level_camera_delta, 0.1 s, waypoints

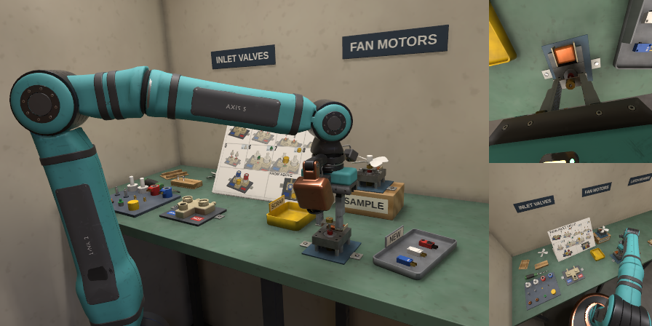R 167 336 770, 0 100 0, 81 0 -58, 35. Camera 411, -2 24 97, 100 7 0

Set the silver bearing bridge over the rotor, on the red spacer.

R500511500500499501465
